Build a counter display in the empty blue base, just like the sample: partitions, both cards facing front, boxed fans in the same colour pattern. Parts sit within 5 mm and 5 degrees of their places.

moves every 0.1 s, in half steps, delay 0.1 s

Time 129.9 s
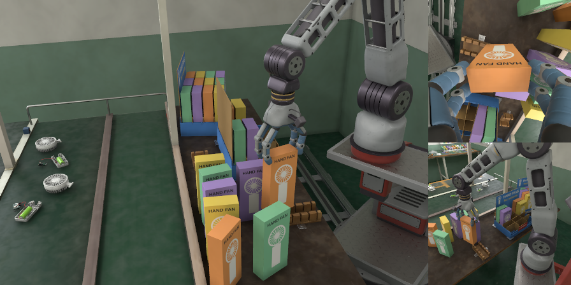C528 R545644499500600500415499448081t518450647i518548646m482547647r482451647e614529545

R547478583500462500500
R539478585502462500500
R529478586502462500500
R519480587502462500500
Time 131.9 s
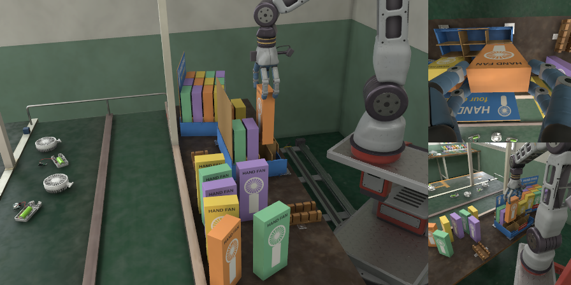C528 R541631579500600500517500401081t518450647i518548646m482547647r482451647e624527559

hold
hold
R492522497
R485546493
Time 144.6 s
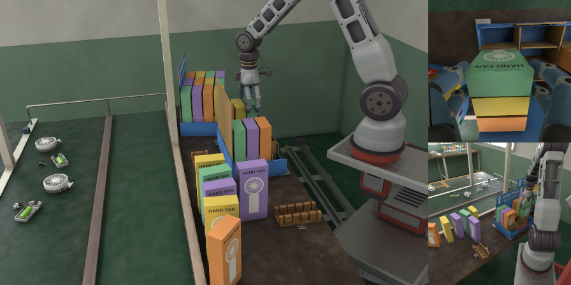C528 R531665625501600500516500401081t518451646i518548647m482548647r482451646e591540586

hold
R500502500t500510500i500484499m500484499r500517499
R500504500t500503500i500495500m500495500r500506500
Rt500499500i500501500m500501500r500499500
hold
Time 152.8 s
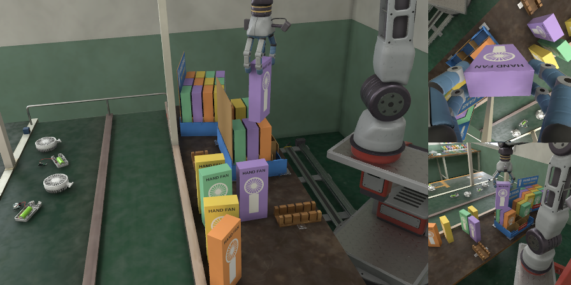C528 R536604567500600499458499409081t518451647i518548647m482548647r482452647e630527558

R519504611502468500500
R515506613502468500500
R515506613502468500500
R513506613504468500500
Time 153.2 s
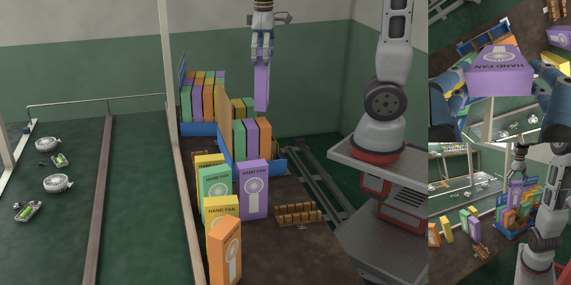C528 R539605590500600499480498402081t518451647i518548647m482548647r482452647e628527559

R513506613504468500500
R513510613502468500500
R515516611502468500500
R514536601502472500500
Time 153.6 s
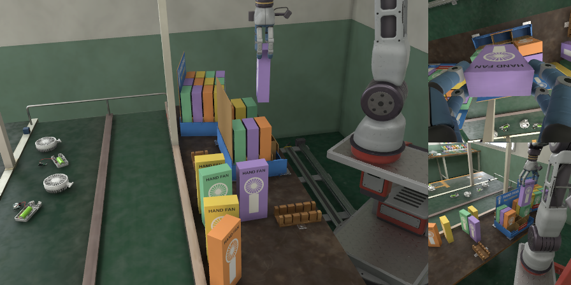C528 R543608614500600499503499400081t518451647i518548647m482548647r482452647e622527564

R511560585502476500500
R507586560502484500500
R503600532502490500500
R501592512
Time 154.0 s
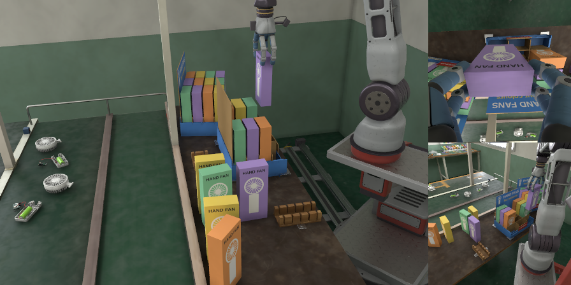C528 R544624627500600499516499401081t518451647i518548647m482548647r482452647e615529572

R500574504
R500540500
R498514498
hold
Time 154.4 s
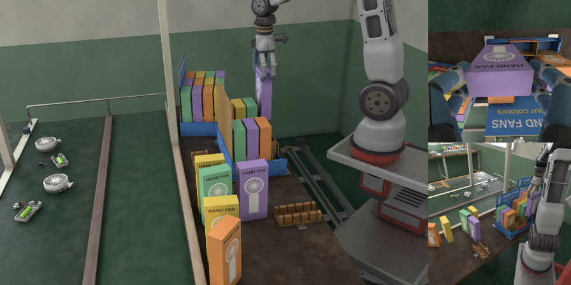C528 R544634627500600500517500401081t518451647i518548647m482548647r482452647e612530574

hold
R494524502
R488546505
R490552505
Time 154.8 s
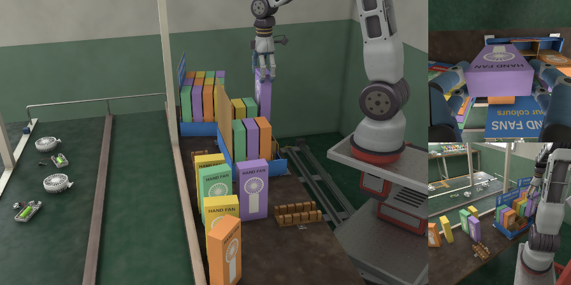C528 R543639628500600500517500401081t518451647i518548647m482548647r482452647e610531576

R496540500
R498532498
R498526494
R498526494
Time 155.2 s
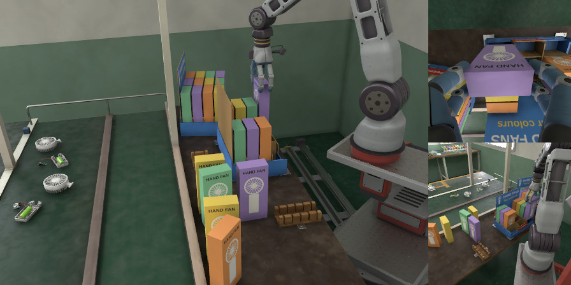C528 R542646627500600500517500401081t518451647i518548647m482548647r482452647e606532578

R498534496
R500550498
R500566500
R502570500
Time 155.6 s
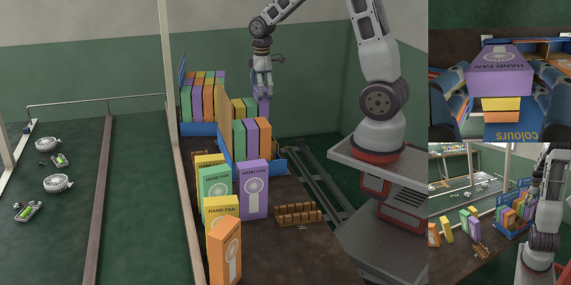C528 R542657627500600500517500401081t518451647i518548647m482548647r482452647e602534582

R502560502
R502534502
R500512500
hold
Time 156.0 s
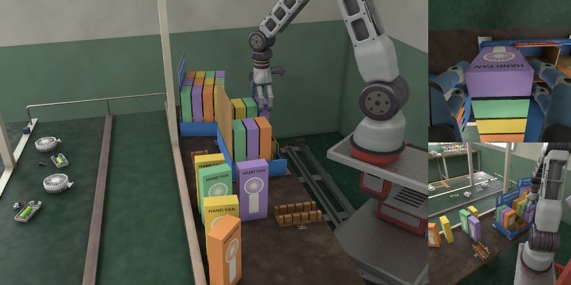C528 R542665627500600500516500401081t518451647i518548647m482548647r482452647e598537585

hold
R500502500t500509500i500484499m500484499r500518499
R500504500t500503500i500495500m500495500r500506500
Rt500499500i500501500m500501500r500499500
hold
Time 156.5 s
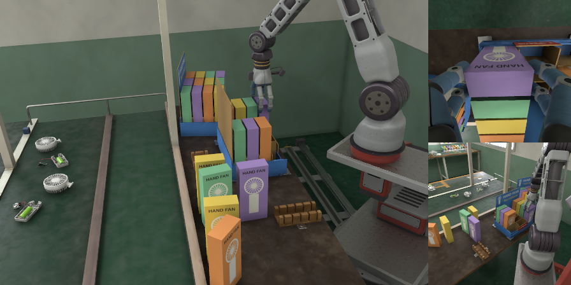C528 R542665627500600500517500401084t518450647i518550647m482550647r482450646e597537585

Rt500499500
Ri500500501m500500501r500499500
Rt500497500i500502500m500502500r500498500
R500496502t500493500i500506500m500506500r500493500
R500472500t500494500m500506500r500494500
R500442498t500497500m500504500r500496500
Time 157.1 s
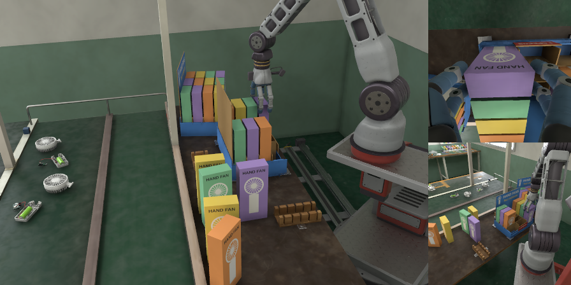C528 R542665627500600500517500401095t518444647i518554647m482555647r482445647e598536584

R499418484500506500500r500499500
R499412468500512498500t500501500
R497426440500522500500
R495452416500532500500
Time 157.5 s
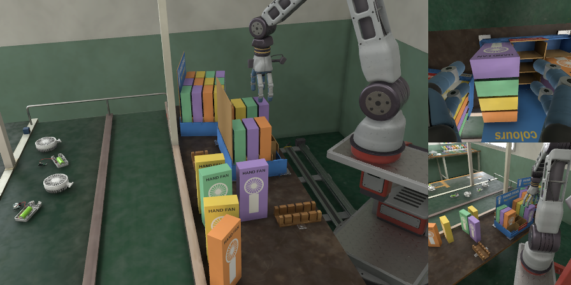C528 R542648622500600500511500401098t518443647i518557647m482557647r482443647e608531575

R496480400498536500500
R498500398498536498500
R496508398498538500500
R496510398498538500500
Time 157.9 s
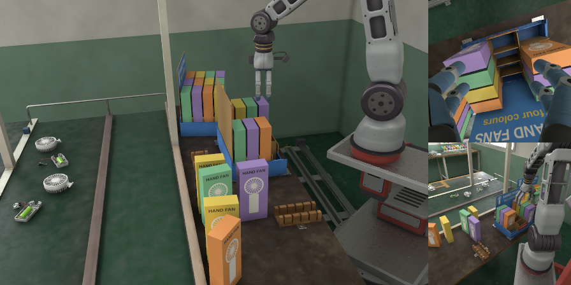C528 R541644602500600500485500401097t518443647i518557647m482557647r482443647e614529566

R496508398498538500500
R494510400498536500500
R490508402498538500500
R483510405498538500500
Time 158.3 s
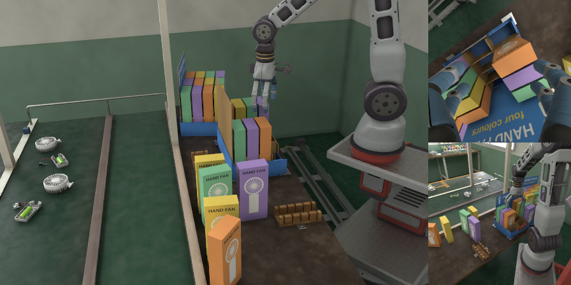C528 R541646581500600500459500409097t518443647i518557647m482557647r482443647e616528561

R473510408498538500500
R463510413498538500500
R454508419498538500500
R444508422498536500500
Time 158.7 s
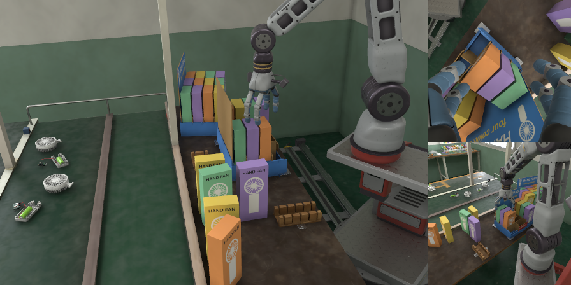C528 R534648561500600500435500424097t518443647i518557647m482557647r482443647e610529558

R434510427498536500500
R428510429500538500500
R425510434500538502500
R423510434498538502500
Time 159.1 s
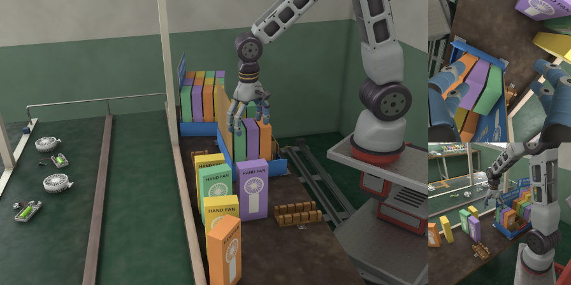C528 R521650546501600501417501444097t518443647i518557647m482557647r482443647e597533553

R423508434498538502500
R422510432498538500500
R422512432500536500500
R425516436500536500500
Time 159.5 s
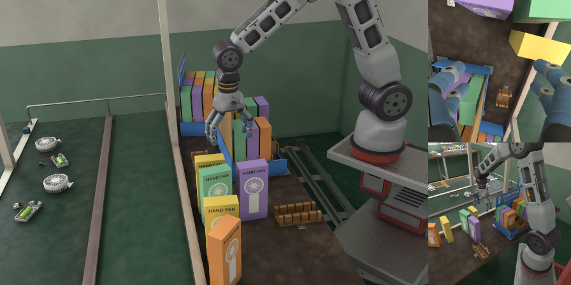C528 R505652532501600500405501469097t518443647i518557647m482557647r482443647e582540547

R440522447498530502500
R457528461498522502500
R478520480
R491508493
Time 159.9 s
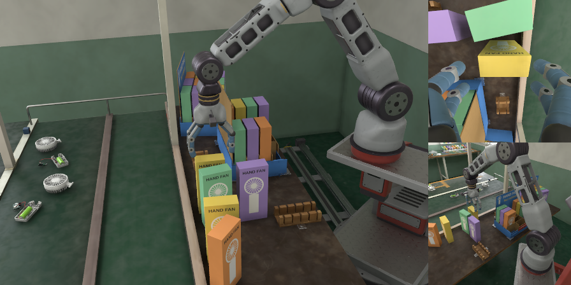C528 R494657521501600500401501488097t518443647i518557647m482557647r482443647e573547542

hold
R500500500500500500500
hold
R500504502t500501500i500499500r500502500
R500528502t500505500i500496500m500496500r500505500
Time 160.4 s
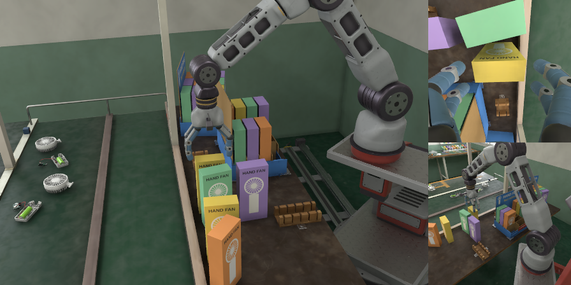C528 R493657521500600500401500488097t518443647i518557647m482557647r482443647e573547542

R502552500r500505500
R500548500i500496500r500505500
R500528500t500502500i500496500m500496500r500505500
R500512500i500496500r500505500
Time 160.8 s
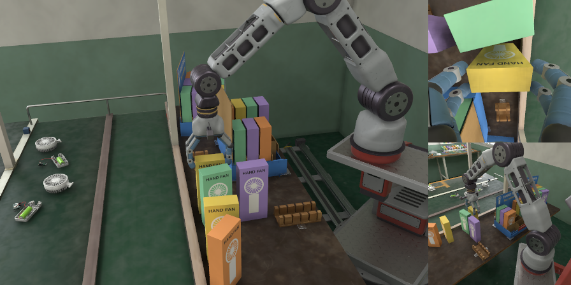C528 R493666521500600500401500488089t518448647i518552647m482553647r482448646e569549541

Rt500502500i500496500m500496500r500501500
Rt500503500i500501500m500496500
Rt500499500i500499500m500501500r500501500
Rt500504500i500491500m500493500r500511500
Rt500511500i500482500m500484500r500519500
Rt500515500i500477499m500477499r500524499
hold
Rt500513499
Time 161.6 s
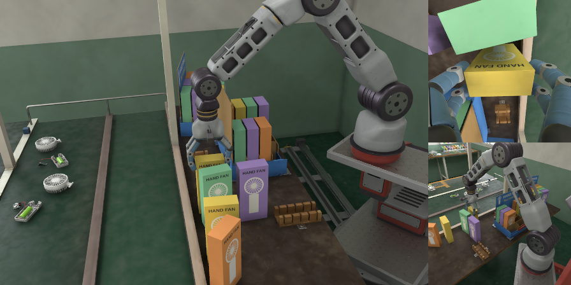C528 R493667521500600500401500488081t518451647i518548647m482549647r482452647e569550541

R502496502500498500500i500479498r500522498
R506470504500496500500
R515440507500492500500
R533418513500484500500
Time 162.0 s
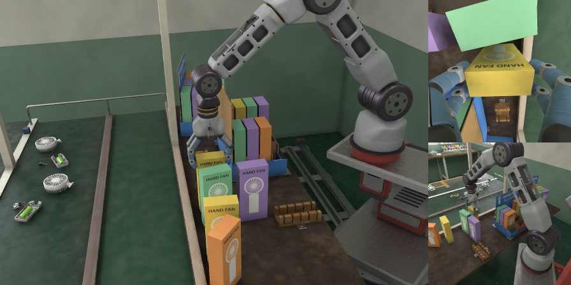C528 R495661522500600500401500485082t518452647i518549647m482542647r482455647e573547542

R554416522500474500500t500513499m500491499r500518498
R568420529500466500500t500510500i500473498m500496499r500513499
R575430532500462500500i500478499r500516499
R577436532500462500500m500498500
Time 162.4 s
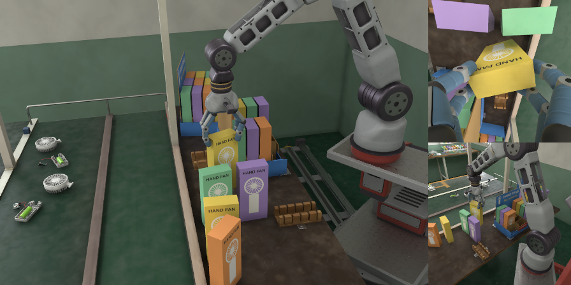C528 R508644527500600500407500463073t519460647i518548647m482531646r482457647e590536547

R577440532500462498500
R577442532500460498500
R577440534500460500500
R579440534502462500500
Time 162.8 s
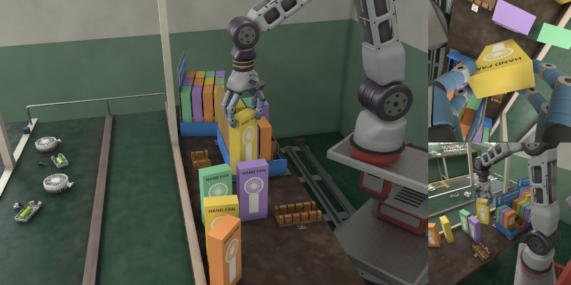C528 R524632534499600499421499438072t519460647i518548647m482530646r482457647e609529552

R577442532502462498500
R577442532500462498500
R575442532500462498500
R569446537502462498500r500517498
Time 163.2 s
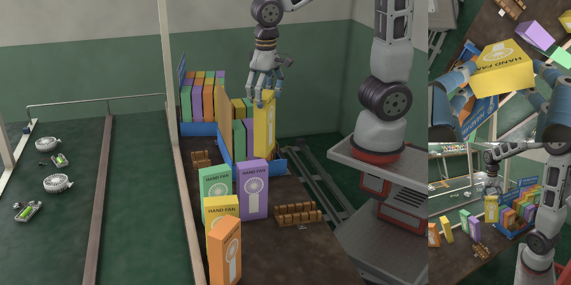C528 R540619541499600499441499419072t519460647i518548647m482530646r482457647e630527557

R561452541502460498500
R552460548500462500500
R540470553500462500500
R529480560502462498500
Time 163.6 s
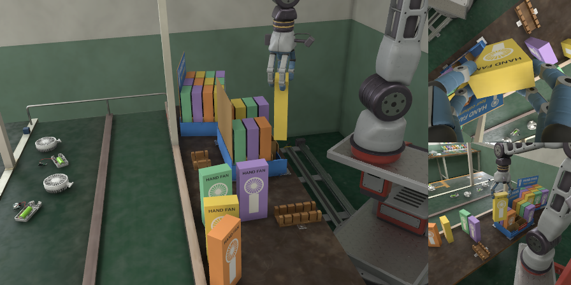C528 R551611551499600499466499406072t519460647i518548647m482530646r482457647e644527558

R519486567502460498500
R508496574500460500500
R500506578500462500500
R496524581502462500500
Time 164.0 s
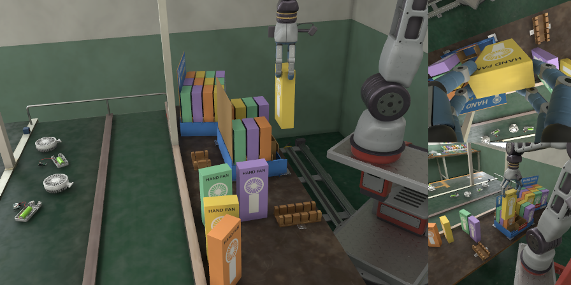C528 R553610566500600499494499400072t519460647i518548647m482530646r482457647e646527556

R494544579502464500500
R495572563502472500500
R495592542502480500500
R498590520
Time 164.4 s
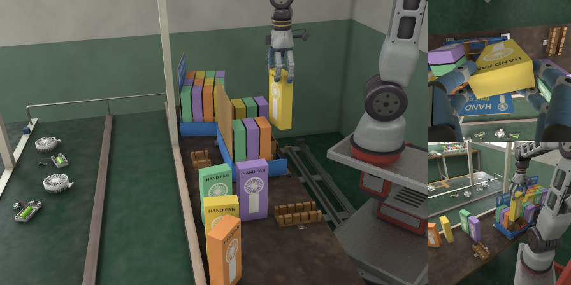C528 R552623580500600499515499401072t519460647i518548647m482530646r482457647e638527556

R498572506502496500500
R500540500
hold
hold
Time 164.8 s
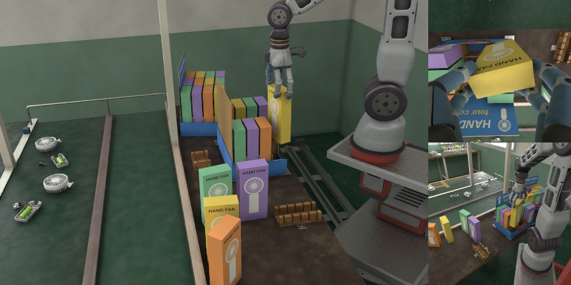C528 R552633581500600500517500401072t519460647i518548647m482530646r482457647e633526557

hold
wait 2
R500506498500508502500
R498512498500514502500
R498514500500516500500
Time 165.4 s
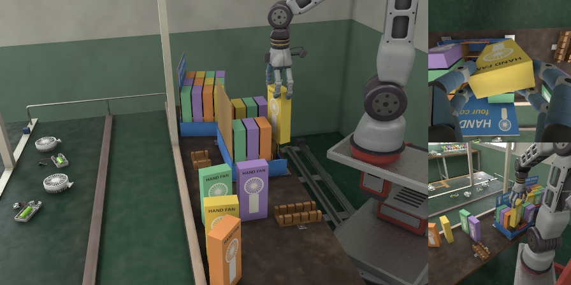C528 R552634580500600500513500401072t519460647i518548647m482530646r482457647e633526557

R498514500500516500500
R498514500500518502500
R498514498500518502500
R498514498500516502500
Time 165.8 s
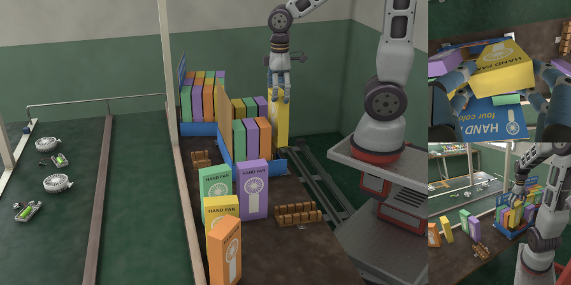C528 R551637581499600500501500400072t519460647i518548647m482530646r482457647e631526558

R498512498500514502500
R498508500498510502500
hold
R500500500500500500500
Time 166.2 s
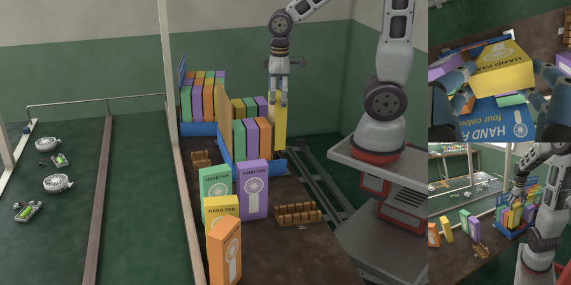C528 R551640580498600500492499400072t519460647i518548647m482530646r482457647e630526558

R502498500
hold
R500500500
R498504502
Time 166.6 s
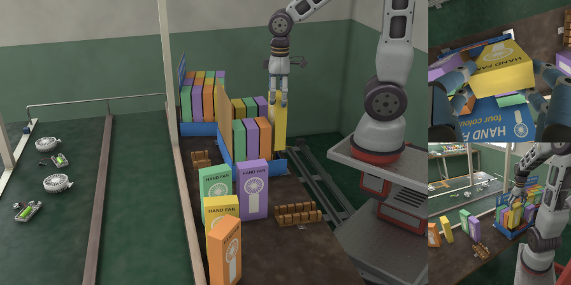C528 R551640580498600500492500400072t519460647i518548647m482530646r482457647e630526558

R496510502
R498516502
R498522500
R496522502
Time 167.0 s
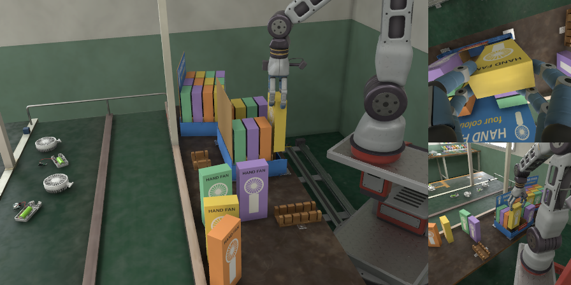C528 R550642581498600500492500400072t519460647i518548647m482530646r482457647e628527559

R494520504
R496522504
R498528502
R500538502
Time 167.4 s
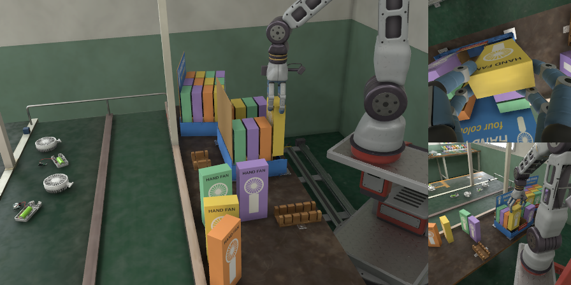C528 R550647581498600500492500400072t519460647i518548647m482530646r482457647e623527560

R500546500
R502546498
R502538498
R502520500
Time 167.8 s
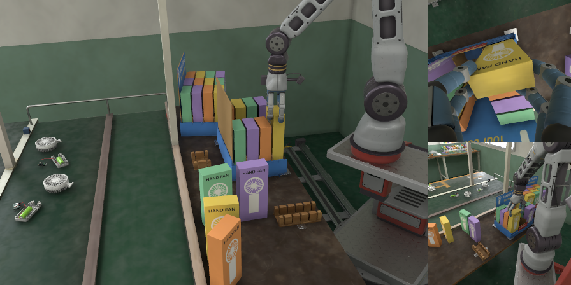C528 R550657581498600500492500400072t519460647i518548647m482530646r482457647e617528562

hold
R502500500
hold
R500502500r500516498
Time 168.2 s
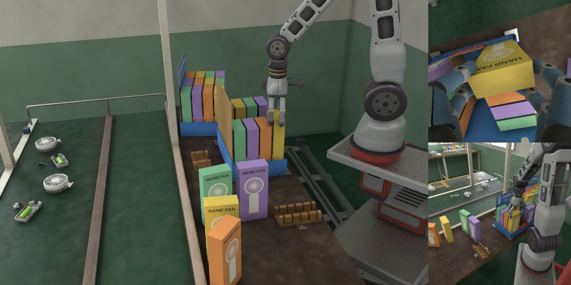C528 R550658581498600500492500400072t519460647i518548647m482530646r482457647e616528562

Rt500499500i500486500m500506501r500509499
Rt500490500i500499500m500518501r500496500
Rt500484500i500507500m500526501r500487500
Rt499485500i500509500m500525500r500487500
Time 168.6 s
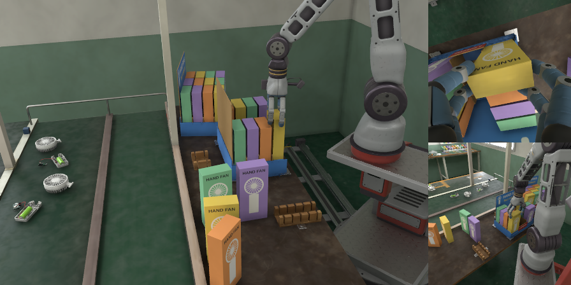C528 R550658581497600500492499400083t519451647i518550647m482542647r482452647e616528562

Ri500509500m500521499
Ri500504499m500514498
Ri500501500m500504500r500499500
Rm500497501
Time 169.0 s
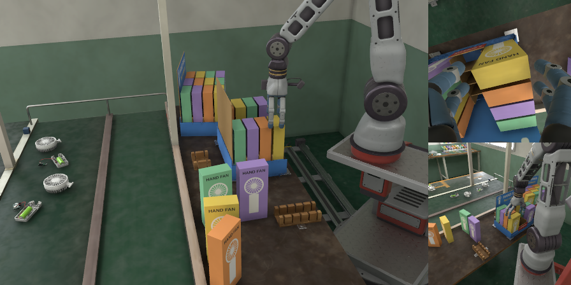C528 R550658581498600500492500400099t518443647i518557647m482563646r482443647e616528562

Rt500501500m500494501
hold
hold
R498470496t500502500i500497500r500502500
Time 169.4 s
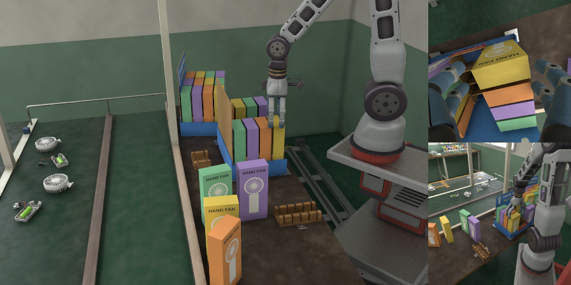C528 R550658581498600500492500400098t518443647i518557647m482557647r482443647e616528562

R493444489500498500500t500506500i500494500m500495500r500506500
R477434468500494500500t500509500i500491500m500492500r500509500
R457448443500492498500t500509500i500490500m500490500r500511500
R446470424500490498500t500507500i500489500m500489500r500511500
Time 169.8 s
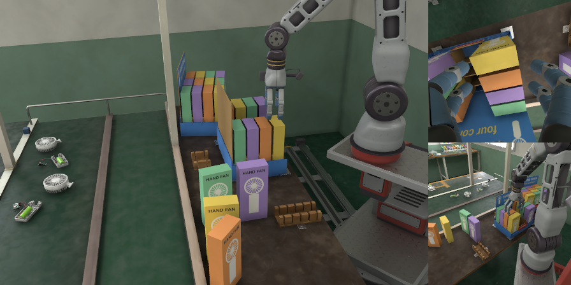C528 R545647575498600500496500400081t518452647i518549647m482550647r482451647e622527560

R441494414500486498500t500505500i500489500m500489500r500511500
R439506413498486500500t500504500i500490500m500489500r500510500
R437508413498486500500t500505500i500495500m500495500r500505500
R437508411498486500500t500507500i500496500m500495500r500504500
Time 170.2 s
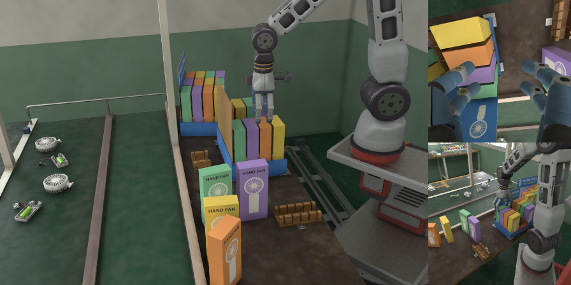C528 R533646556499600500505500400063t518458647i518537647m482538647r482463647e612529557

R437508411498486500500t500504500
R439506411498486500500t500501500m500499500
R439508413500486500500t500504499i500493499m500493499r500507499
R439508413500486500500t500502500i500500499m500499500r500501500
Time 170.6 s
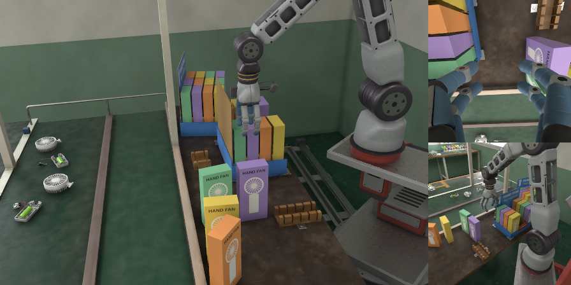C528 R520648537500600500515501401055t518463647i518534647m482535647r482466647e599532551

R437508411498488500500i500501500r500499500
R437508411498486500500
R437508411498486500500
R439514413498486500500
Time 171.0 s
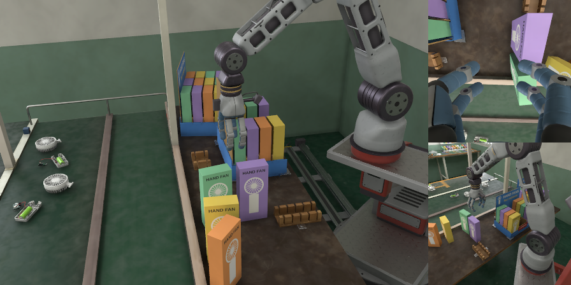C528 R507650518500600500525500403054t518464647i518535647m482535647r482465647e586539543

R443522416500488500500
R457532435500490500500
R471538458
R487526483498496502500
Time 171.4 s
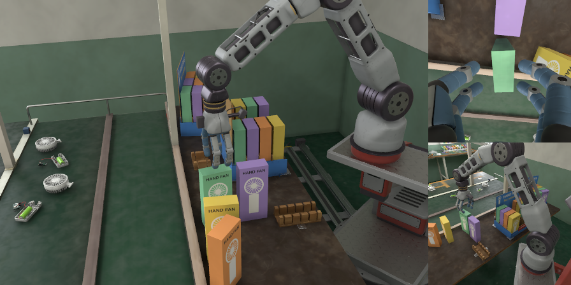C528 R498656505501600501532500405055t518464647i518535647m482535647r482465647e575547535

R496512494
hold
hold
R500528500500502500500t500502500i500498500m500498500r500502500
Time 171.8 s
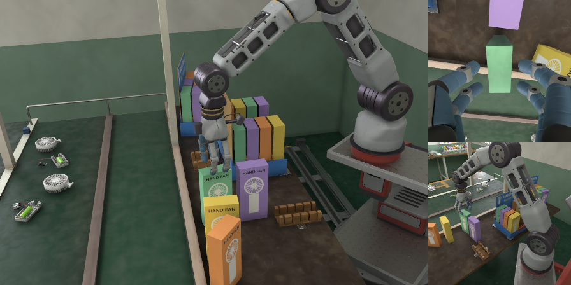C528 R498657504500600500533500406055t518464647i518535647m482535647r482465647e575547534

R498554500t500505500i500495500m500495500r500505500
R498552500t500505500i500495500m500495500r500505500
R500526502t500506500i500495500m500495500r500505500
R500512500t500506500i500495500m500494500r500505500
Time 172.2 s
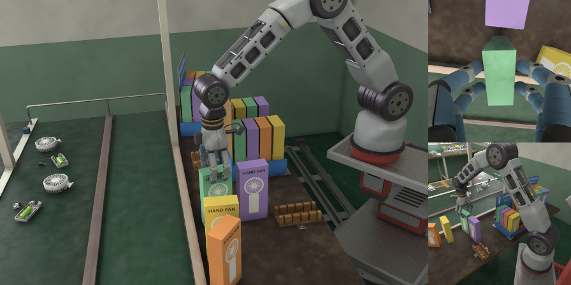C528 R497666504500600500532500405044t518470647i518530647m482530647r482470647e571550533

Rt500506500i500495500m500494500r500505500
Rt500506500i500495500m500494500r500505500
Rt500501500i500499500m500499500r500505500
Rt500506498i500492498m500491498r500507498
Rt500511496i500484495m500483494r500514495
Rt500515495i500478493m500477492r500520493
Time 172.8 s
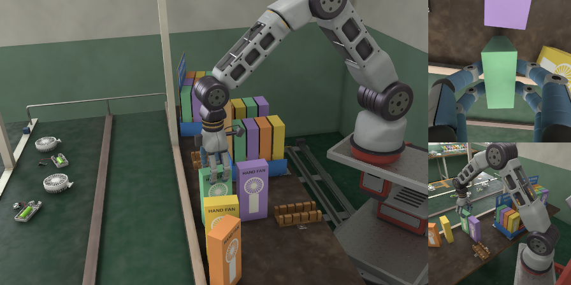C528 R497667504500600500532500405035t518475647i518526647m482526647r482475647e571550533

R500494500i500479493
R500468500m500479493
R500436500
R500408500
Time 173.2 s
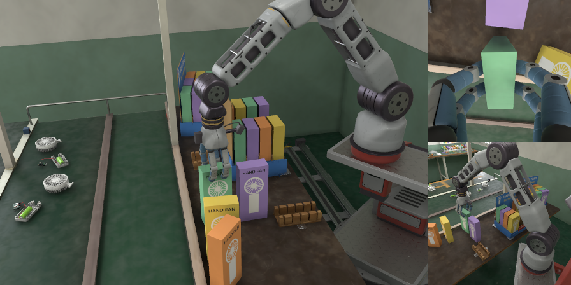C528 R497660504500600500532500405034t518475647i518525646m482525646r482475646e573548534

R500394500
R500386500
R500386502
R502386504500502498500
